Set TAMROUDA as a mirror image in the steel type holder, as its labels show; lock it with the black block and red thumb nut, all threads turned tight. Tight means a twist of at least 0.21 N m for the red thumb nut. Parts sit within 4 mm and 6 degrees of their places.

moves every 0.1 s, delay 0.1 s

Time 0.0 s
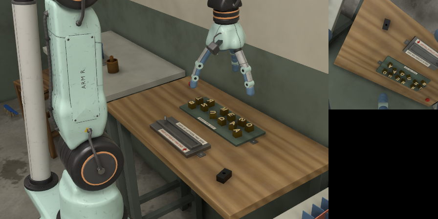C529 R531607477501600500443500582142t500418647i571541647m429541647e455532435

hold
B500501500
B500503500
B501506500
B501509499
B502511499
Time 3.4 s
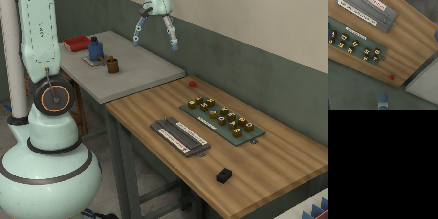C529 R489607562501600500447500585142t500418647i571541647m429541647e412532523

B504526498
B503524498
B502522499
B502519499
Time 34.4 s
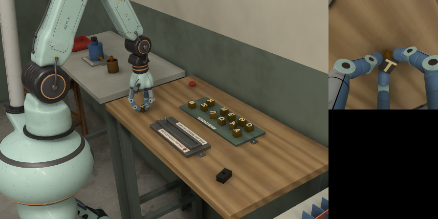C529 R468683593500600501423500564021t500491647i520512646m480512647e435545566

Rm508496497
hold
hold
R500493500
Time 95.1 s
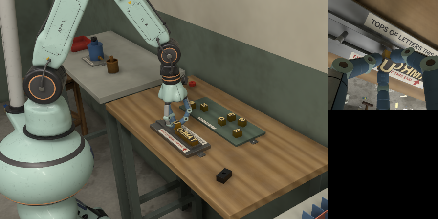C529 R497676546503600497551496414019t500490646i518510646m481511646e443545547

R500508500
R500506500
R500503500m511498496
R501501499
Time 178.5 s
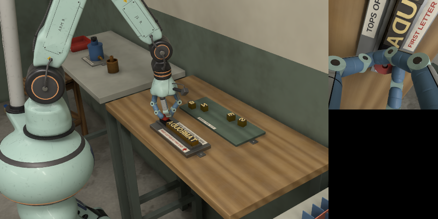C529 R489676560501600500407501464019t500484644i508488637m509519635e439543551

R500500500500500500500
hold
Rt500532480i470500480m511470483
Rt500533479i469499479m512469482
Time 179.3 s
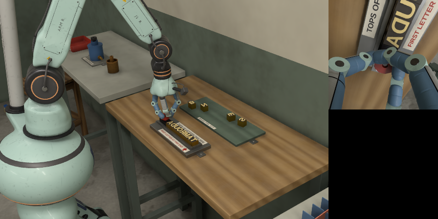C529 R489676560502600501406502466018t500485647i507488639m511519638e438543551

Ri470495474m515471477
Rt500526483i476499482m510474484
R500502500t500505495i496509497m493485499
Rt500488500i516520506m474496508
Rt500485501i522524507m466500509
Rt500485502i523525509m461501511
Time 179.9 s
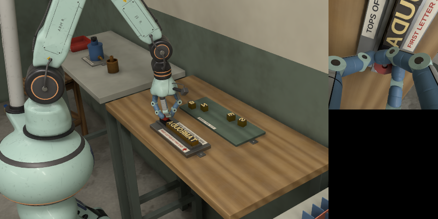C529 R490676559501600501406501465024t500476646i515496640m505520637e438543551

Rt500493501i517524507m460500510
Rt500499500i503510502m460499509
R501502502500498500500t500502499i497502500m479493502
R499499500500481501500i495497499m502495500
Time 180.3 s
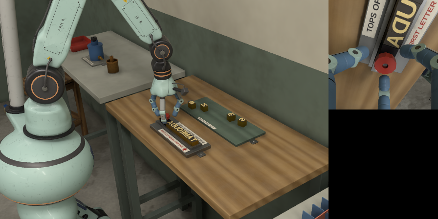C529 R489676560501600500406501465053t500469647i529518647m466519647e439543551

R496498500499463501500t500502499m511496499
R497498500500455500500t500501500i497498500m512498499
R498499500500453500500t500501500
R500500500500454500500t500501500i499499500
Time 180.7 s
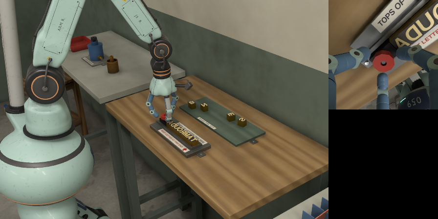C529 R488676560500600500445500416042t500471647i525515646m474514647e438543552

R500500500500454501500i499499500
R500500500500454501500m501500500
R500500500501453500500
R500500500501453500500
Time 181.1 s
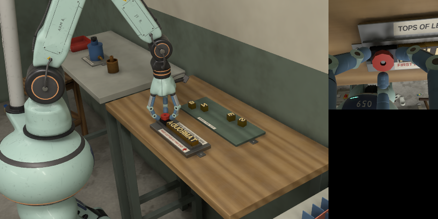C529 R488676560500600499502499400040t500472646i524514646m475514646e438543552

R500500500500454500500
R500501500500454500500
R500501500501455500500
R500500500501471500500
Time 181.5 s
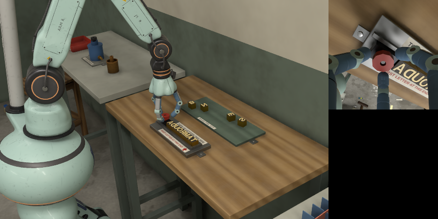C529 R488676560500600500566499425040t500472646i524514646m476514646e438543552

R500500500500490500500
hold
Rt500504500i496498500m504498500
Rt500505500
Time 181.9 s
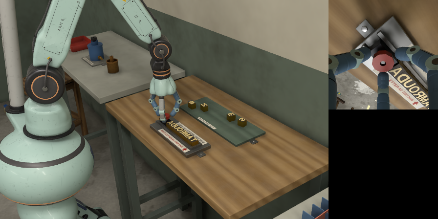C529 R488676560500600500578500437038t500473646i523514646m476514646e438543552

Ri496498500m504498500
Rt500505500i496497500m504498500
Rt500505500i496497500m504498500
Rt500499500i496497500m504497500
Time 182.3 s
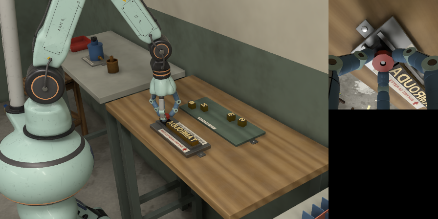C529 R488676560500600500578500437028t500478647i519511647m481511647e438543552

Rt500505498i494497497m506496497
Rt500519491i478488487m522487487
Rt500531482i466481473m534480473
Rt500534478i462478467m538478467
R500499500500502500500t500532479
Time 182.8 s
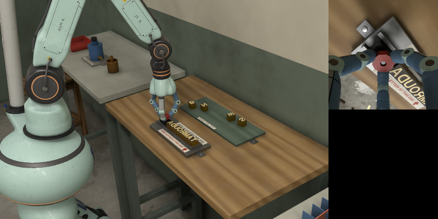C529 R488676560500600500578500437024t500480646i517510646m483510646e438543552

R501499499500517500500m537479469
R501499499500535500500t500531480
R500499500500544500500i462481468
R500499499499547500500i461484469m534475469
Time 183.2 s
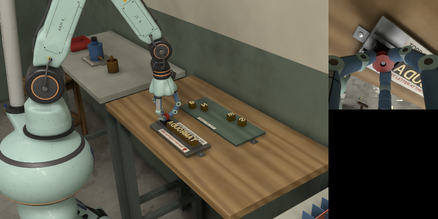C529 R488676560500600500552500415023t500481645i519504645m486514645e438543552

R501498499499547500500t500528483i460489471m529472472
R501498500500547500500i458494471m525468473
R502498499500548499500t500530482i456497470m523464471
R500500499500494500500i456499470m522462470
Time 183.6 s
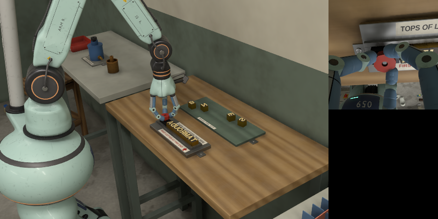C529 R489676560500600500476500403022t500482645i517495643m493520644e439543552

Rt501529481i460503474m521459469
Rt501529481i462505476m523458468
hold
Rt501529481i463505476m526458466
R494500500500500501500t501529481i463507476m525457466
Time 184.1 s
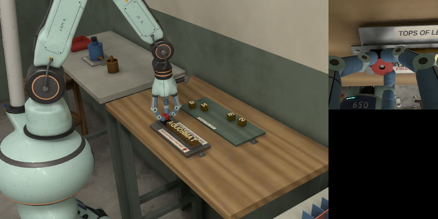C529 R489676560500600500498500400020t500483644i514497643m487519645e439543552

R494500500500509501500t501529481i462508477m525456465
R494500499500520500500t501529481i462509477m525455465
R494500499500526500500t501529481i462511477
R494500500500527500500t502528481
